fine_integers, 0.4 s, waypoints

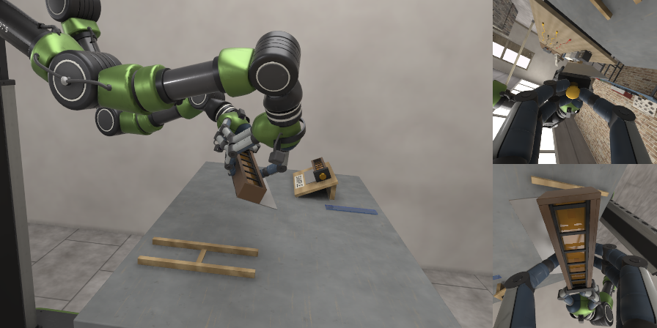R 699 -249 209, -46 39 -80, -88 -33 34, 37, tips 0 -26 145, 12 29 146, -12 29 147. L 672 -151 229, 25 -93 -26, 86 34 -38, 9, tips 0 13 144, 12 -16 146, -12 -10 145. Base. Camera 753 -922 408, -8 96 -27, 99 10 7
69887,-24894,20883,-23409,18040,9768,3747,0,-2569,14457,1151,2882,14607,-1151,2893,14653,67175,-15074,22908,8782,18064,-11658,929,0,1339,14368,1151,-1569,14621,-1151,-1030,14485,0,0,0

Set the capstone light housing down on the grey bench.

69911,-25024,21052,-23365,18079,9818,2279,0,170,13301,1151,481,13850,-1152,326,13744,67008,-14893,23024,8758,17997,-11685,1065,0,1515,14373,1152,-1758,14622,-1151,-1192,14494,-1,-4,4
